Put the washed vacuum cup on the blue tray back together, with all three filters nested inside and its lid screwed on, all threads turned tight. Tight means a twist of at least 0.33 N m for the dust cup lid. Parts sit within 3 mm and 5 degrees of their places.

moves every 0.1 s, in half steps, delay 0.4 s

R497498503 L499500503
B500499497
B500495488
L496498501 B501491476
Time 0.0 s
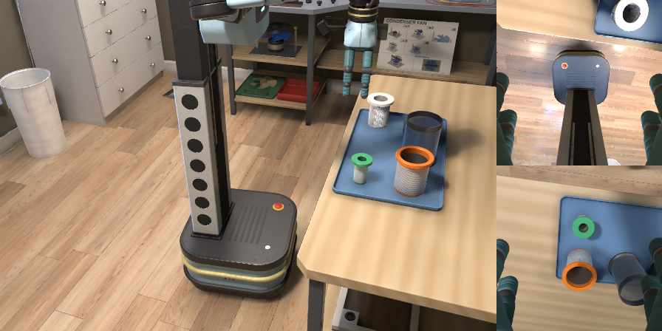C535 R554614496500600500520500598112t519434631i519566631m481566631r481434631e477564492 L577599601500600500480500402112t519566631i519434631m481434631r481566631e566557676

R497500497 B501486464
B500481453
B500477443
B500475434
B500473428
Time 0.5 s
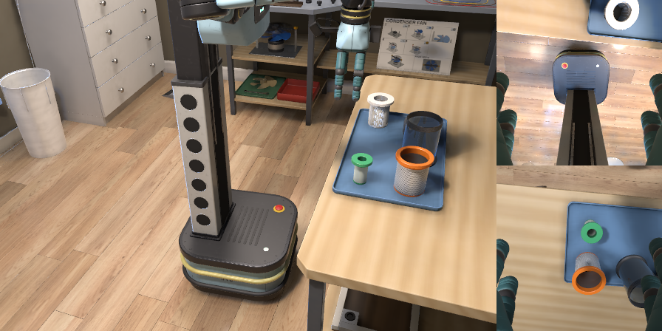C535 R548614490500600500525500597112t519434631i519566631m481566631r481434631e473564490 L576599594500600500475500403112t519566631i519434631m481434631r481566631e568557671

B500471424
B500470422
B500469421
B500470423
B500471426
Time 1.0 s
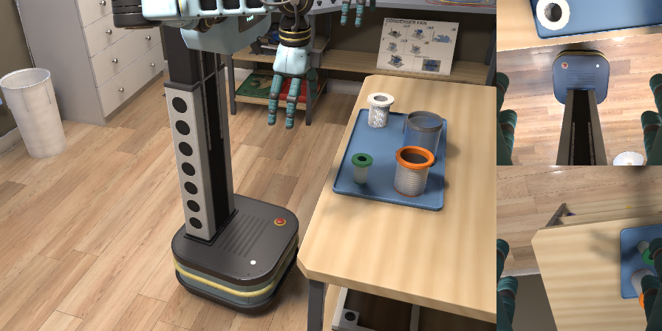C535 R513614464500600500547500588112t519434631i519566631m481566631r481434631e442564482 L564599559500600500453500412112t519566631i519434631m481434631r481566631e574557638

B500474431
B501476439
B501480448
B501484458
B500488470
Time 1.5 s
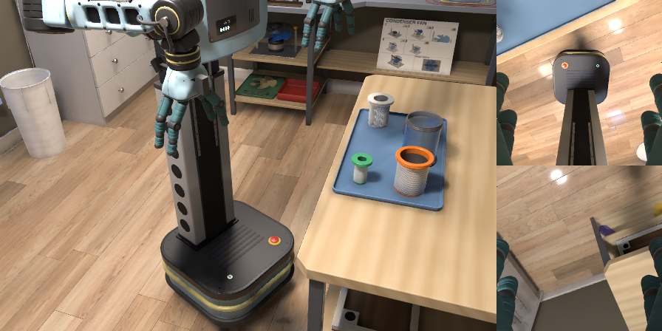C535 R463614444500600500570500572112t519434631i519566631m481566631r481434631e400564482 L539599521500600501430501428112t519566631i519434631m481434631r481566631e571557594

B500493482
hold
hold
hold
L501500502
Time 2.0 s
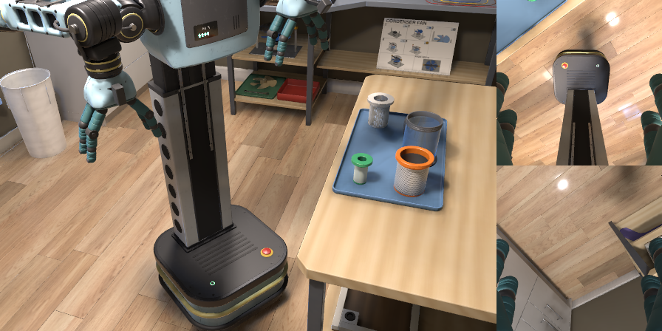C535 R434614440500600500580500560112t519434631i519566631m481566631r481434631e375564487 L521599503500600500420501440112t519566631i519434631m481434631r481566631e563557567

hold
hold
hold
hold
L518500502498496501500t500498500i500502500m500502500r500497500
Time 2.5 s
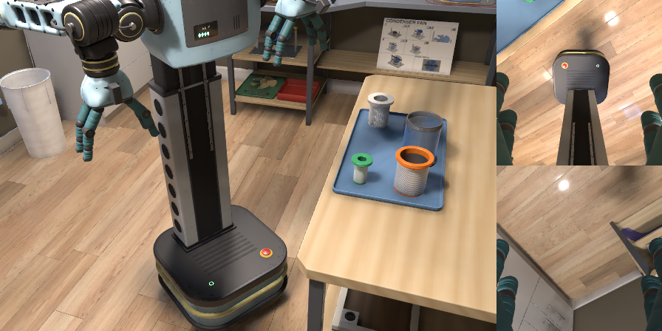C535 R434614440500600500580500559112t519434631i519566631m481566631r481434631e374564488 L520599503500600500420500441112t519566631i519434631m481434631r481566631e562557566

L535504497498492501500t500489500i500510500m500510500r500490500
L570524488498486501500t500492503i500512504m500512504r500488504
L604548481500478500500t500497500i500503500m500503500r500497500
L637582477500472500500t500498499i500502499m500502499r500498499
L655610474500468500500t500500498i500499498m500499498r500501498
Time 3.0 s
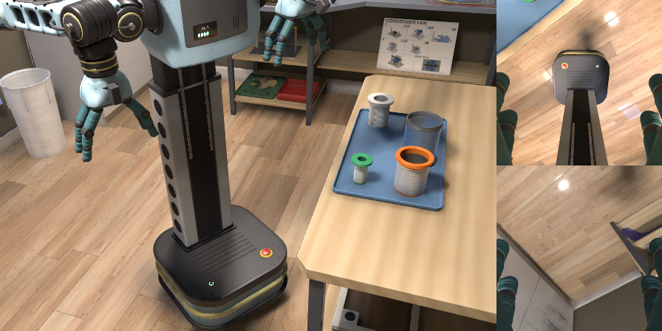C535 R433614440500600500580500559112t519434631i519566631m481566631r481434631e374564488 L521599503500600500420500440112t519564631i519435631m481435631r481564631e563557566

L665630472499466498500t500498499i500502499m500502499r500498499
L669638471499464498500t500498500i500502500m500502500
L669642471499464498500t500487502i500519502m500519502r500481502
L670642473499464496500t500498500i500502500m500502500r500498500
L663640473499466496500t500491501i500512501m500512501r500487501
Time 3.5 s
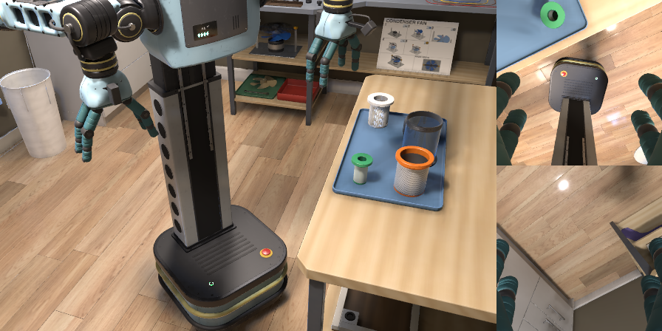C535 R433614440500600500580500559112t519434631i519566631m481566631r481434631e374564488 L544612498499600500431499427098t519557631i519443632m481443632r481557631e569564570

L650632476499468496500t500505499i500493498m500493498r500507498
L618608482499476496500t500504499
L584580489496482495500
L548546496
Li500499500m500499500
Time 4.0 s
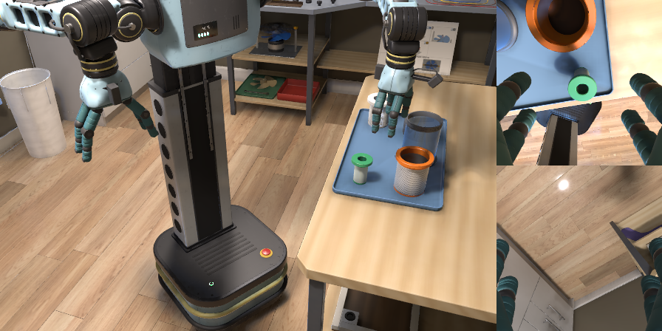C535 R433614440500600500580500559112t519434631i519566631m481566631r481434631e374564488 L577640491498600501451500413079t519548632i519454633m481454633r481546633e572578568

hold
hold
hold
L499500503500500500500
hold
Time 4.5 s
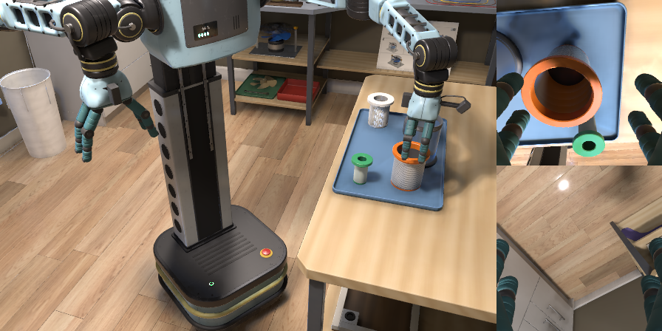C535 R433614440500600500580500559112t519434631i519566631m481566631r481434631e373564488 L591653488500600500460500408091t519554631i519446631m481446631r481554631e568588561

L498498507500492500500
L499498515500476500500
L497498531500446500500
Re504496499 L494500550501410502500e534482549
L492508563501388502500
L491522566501382502500
L491534555501402502500
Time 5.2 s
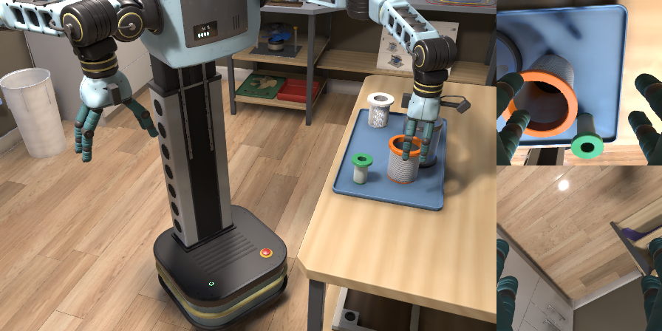C535 R433614440500600500580500559112t519434631i519566631m481566631r481434631e374564488 L591653489500600500464500407091t519554631i519446631m481446631r481554631e568588562

L495536536501434502500
L497530520501466502500
L500520511
L500510506500494500500t500488500i500512500m500512500r500487500
L500504504
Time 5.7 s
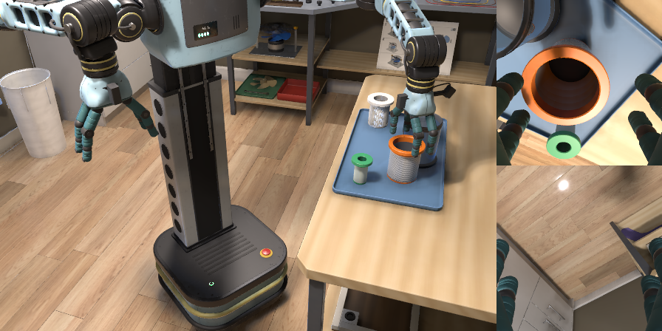C535 R433614440500600500580500559112t519434631i519566631m481566631r481434631e374564488 L590656499500600500530499405091t519554631i519446631m481446631r481554631e575585573

L499502503500498500500t500488500i500511500m500511500r500488500
L499500503t500496500i500507500m500507500r500492500
Lt500485499i500525498m500525498r500475498
Lt500474496i500541492m500542492r500459492
Lt500471495i500545489m500546489r500455489
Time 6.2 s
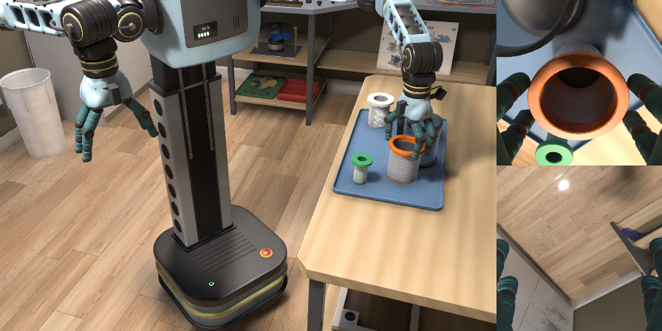C535 R433614440500600500580500559112t519434631i519566631m481566631r481434631e374564488 L590660501500600500545500411076t519545631i519453631m481453631r481546631e576586575

hold
hold
Lt499473496
L500498504i500543490m500544490r500458490
hold
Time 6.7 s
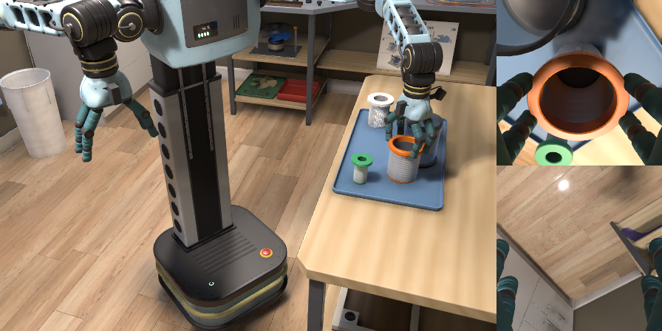C535 R433614440500600500580500559112t519434631i519566631m481566631r481434631e374564488 L590661501500600500545500411071t519542631i519455631m481455631r481543631e576587575

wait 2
L500482504
L500462504
L499424503
L499392503
L499368503
L500362504
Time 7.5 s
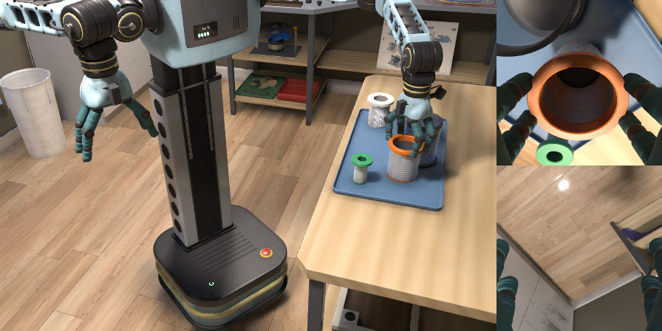C535 R433614440500600500580500559112t519434631i519566631m481566631r481434631e374564488 L590659502500600500545500411071t519542631i519455631m481455631r481543631e576586575

L503380507502496499500
L508408516502492499500
L526444539501482502500
L545470562501472502500
L566488586500460500500
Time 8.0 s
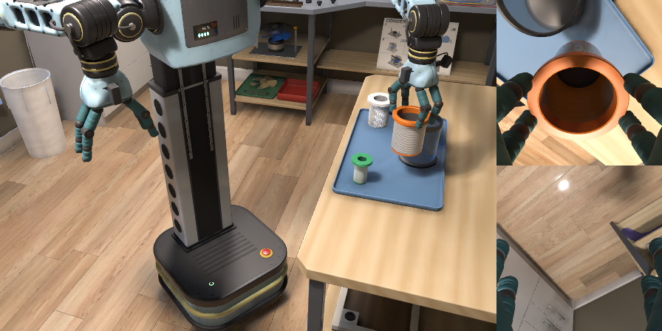C535 R433614440500600500580500559112t519434631i519566631m481566631r481434631e374564488 L590635502500600500546500411071t519542631i519455631m481455631r481543631e577576578

L575496598500454500500e520498574
L564498587500460500500
L547498565500470500500
L525500537
L512500519502492499500
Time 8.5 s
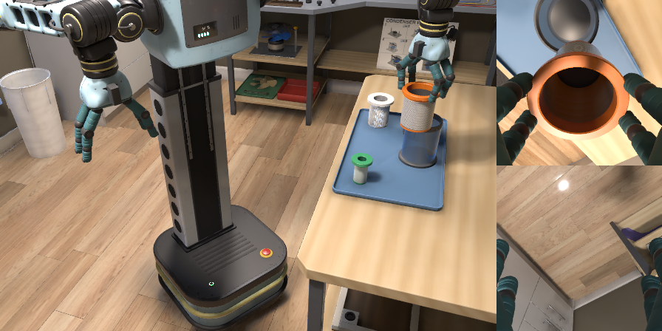C535 R433614440500600500580500559112t519434631i519566631m481566631r481434631e374564488 L597628511500600500560500420071t519542631i519455631m481455631r481543631e579574585

hold
hold
hold
L498508501
L498520501
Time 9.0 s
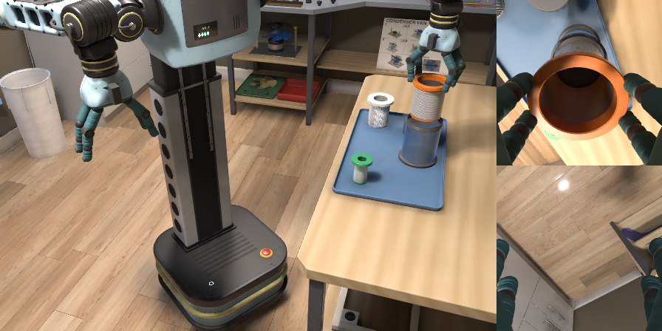C535 R433614440500600500580500559112t519434631i519566631m481566631r481434631e374564488 L605628522500600500572500431071t519542631i519455631m481455631r481543631e581574595

L498540501498500501500
L499556503
L501570504
L501576504498500501500
L500572504
L499564503
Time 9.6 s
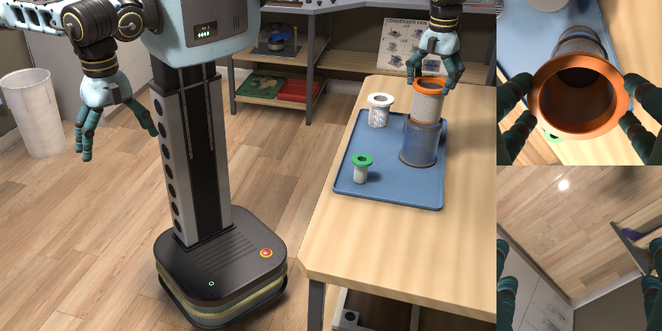C535 R433614440500600500580500559112t519434631i519566631m481566631r481434631e374564488 L605631521500600500572500431071t519542631i519455631m481455631r481543631e581575594

L499552503
L498542501t499474496i501543490m501544490r501459490
L499532503
L499524503
L499516503i501543490m501544490r501459490
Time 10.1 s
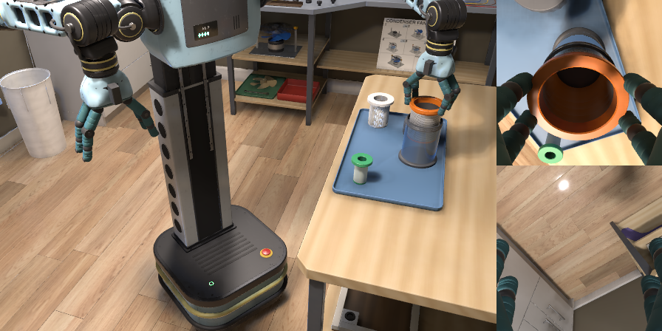C535 R434614440500600500580500559112t519434631i519566631m481566631r481434631e374564488 L606645522499600500572500431071t519542631i519455631m481455631r481543631e582580594

L499510503t499480498i501533495m501534495r501468495
L499506503498498501500t500493500i500511500m500512500r500489500
Lt500501500i500499500m500499500r500501500
Lt500503500i500497500m500497500r500503500
L501504502500498500500t500504500i500495500m500495500r500504500
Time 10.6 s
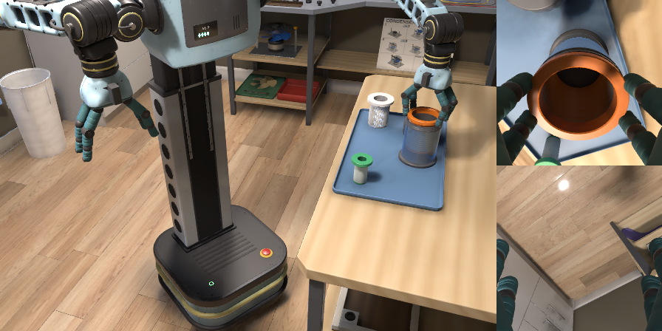C535 R433614440500600500580500559112t519434631i519566631m481566631r481434631e374564488 L605652522499600499572500431071t519543631i519455631m481455631r481543631e582583594

Lt500508500i500493500m500493500r500507500
Lt500506500i500495500m500495500
Li500499500m500499500r500503500
hold
L499498503t499500501
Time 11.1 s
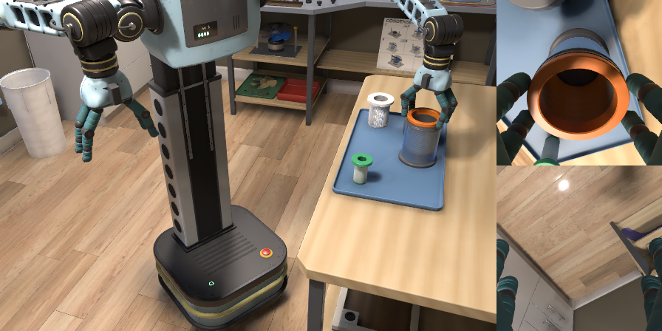C535 R434614440500600500580500559112t519434631i519566631m481566631r481434631e374564488 L605653522499600499573500432078t519546631i519452631m481451631r481547631e582583594

L499496503
L499488503t500499500
L499480503501500497500
L495480510501498497500
L490486525502496499500t500497500i500503500m500504500r500496500
L480492553500490500500t500493501i500510501m500510501r500490501
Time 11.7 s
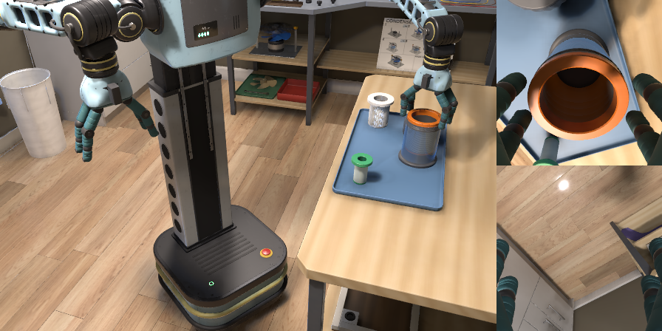C535 R433614440500600500580500559112t519434631i519566631m481566631r481434631e374564488 L605653522499600499573500432087t518552631i519449631m481448631r481552631e582583594

L469496581500484500500t500498500i500503500m500503500r500497500e504494582
L459498610500478500500t500492500i500511500m500510500r500490500e499496612
L450500631501474502500t500501499i500498499m500498499r500502499e490504628
L446500643501470502500t500502500
L443502647501470504500
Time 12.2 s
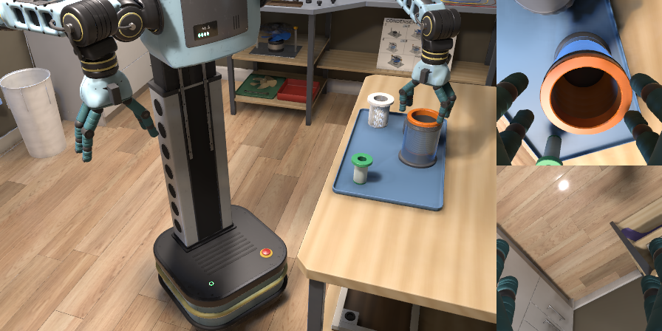C535 R433614440500600500580500559112t519434631i519566631m481566631r481434631e374564488 L604650525500600500575500434080t519548631i519452631m481452631r481548631e582582598

L447514639501472502500i500497500
L452526624501474502500m500499500
L462536596501480502500
L473536568501486504500
L484526541
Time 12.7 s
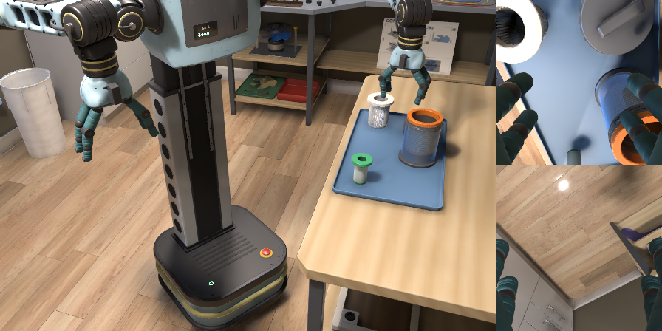C535 R433614440500600500580500559112t519434631i519566631m481566631r481434631e374564488 L596650549501600499585499448078t519547631i519454631m481453631r481547631e580583624

L491514521503496501500
hold
hold
hold
L500516500
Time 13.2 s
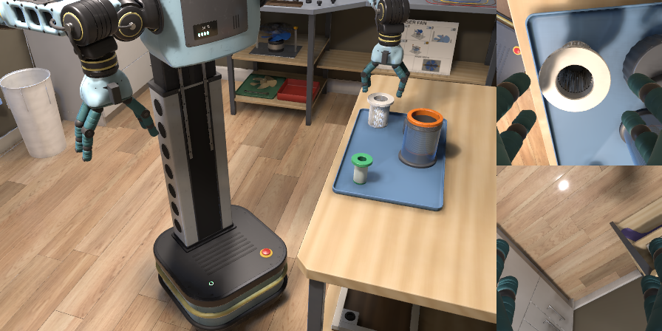C535 R433614440500600500580500559112t519434631i519566631m481566631r481434631e374564488 L589656568500600499591500459080t519548631i519452631m481452631r481548631e572588642

L500530500
L500538500
L498534501
L498524501
L499514503500500500500t500494500i500506500m500507500r500493500
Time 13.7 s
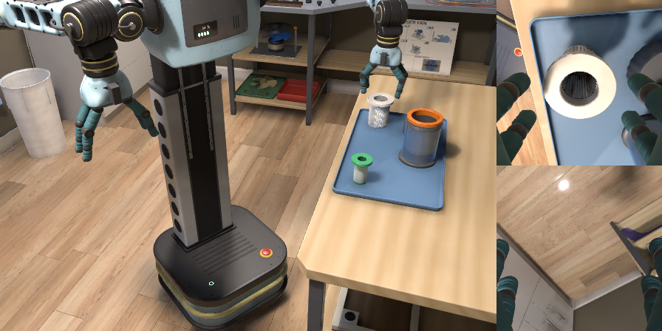C535 R433614440500600500580500559112t519434631i519566631m481566631r481434631e374564488 L588657569500600500592500460080t519548631i519452631m481452631r481548631e571588642

L499506503500498500500t500488500i500512500m500513500r500487500
Lt500488500i500512500m500512500r500487500
L498500501t500498500i500502500m500501500r500499500
Lt500492499i500515499m500517499r500484499
Lt500480496i500532493m500534492r500468493
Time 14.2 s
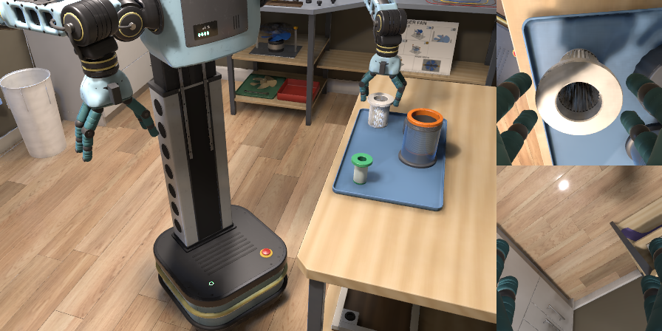C535 R433614440500600500580500559112t519434631i519566631m481566631r481434631e374564488 L588663569500600500592500460069t519542631i519457631m481458631r481542631e572589641

Lt500472493i500543487m500545486r500457486
hold
Lr500458486
L501490502m500544485
L501476502
L501448497
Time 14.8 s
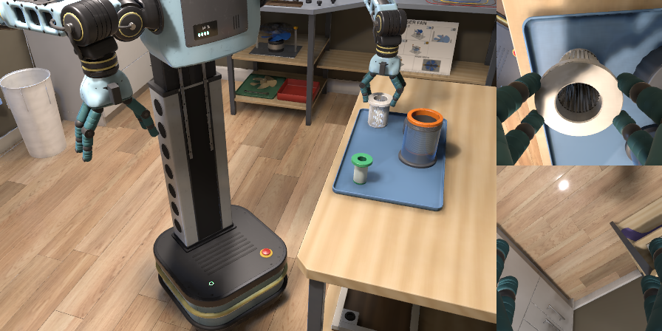C535 R433614440500600500580500559112t519434631i519566631m481566631r481434631e374564488 L588663568500600500592500461059t520537631i519462631m481461631r481538631e572589641

L502414493500498500500
L508386476500494500500
L516368449500488500500
L529368416500482500500
L541380385500476500500e549444384
L548406363500472500500
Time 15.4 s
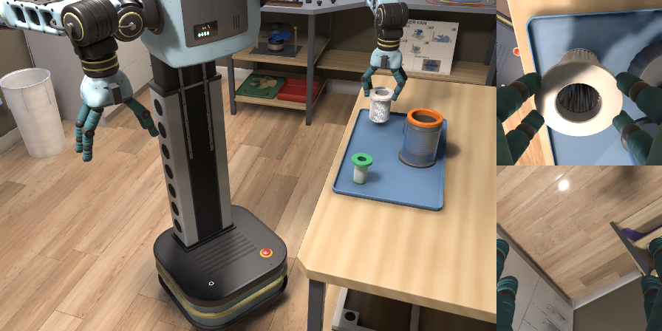C535 R434614440500600500580500559112t519434631i519566631m481566631r481434631e374564488 L589657568500600500592500461058t520537630i519462631m481461631r481538631e572588642

L552438353500470500500
L550466354500470500500
L547486362497470499500
L540496383497476497500
L529500414497482497500
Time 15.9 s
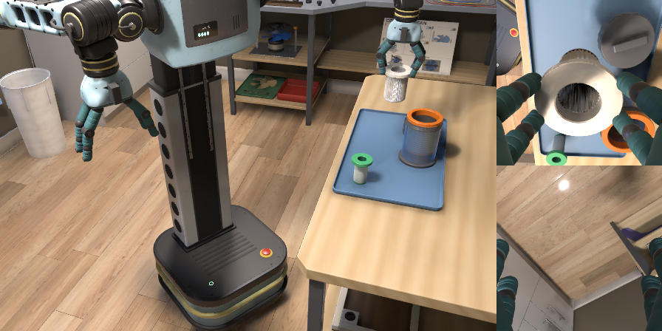C535 R434614440500600500581500559112t519434631i519566631m481566631r481434631e374564488 L595633551500600500596500473058t520537630i519462631m481461631r481538631e579581626

L518500446497488497500
L509500473
hold
hold
hold
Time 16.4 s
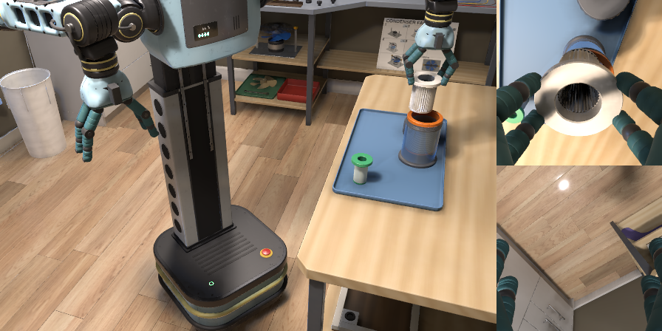C535 R434614440500600500580500559112t519434631i519566631m481566631r481434631e374564488 L604629525499600501600501491058t520537630i519462631m481461631r481538631e581575598

Lt498475494i501541486m501544485r501458485
L499500503i501541486m501544485r501458485
L499512503i501541486m501544485r501458485
L500526504i501541487m501544485r501458486
L500550504i501541487m501544485r501459486
L499568503i501541487m501544485r501459486
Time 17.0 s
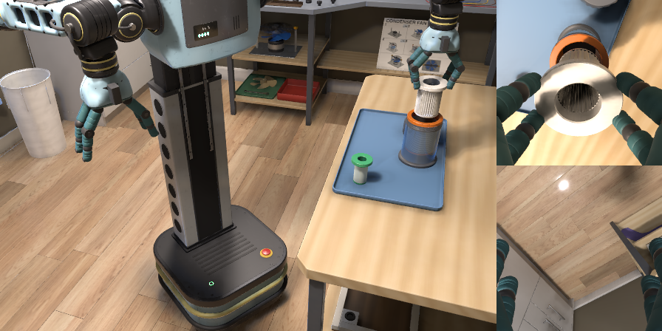C535 R433614440500600500580500559112t519434631i519566631m481566631r481434631e374564488 L605629521500600499600500494058t520537630i519462631m481461631r481537631e581575595

L499576503i501541486m501544485r501458486
L499574503498500501500i501541486m501544485r501458486
L499562503i502541487m501544485r501459486
L500550504i502541487m501544485r502459486
L500534504i502541487m502544485r502459486
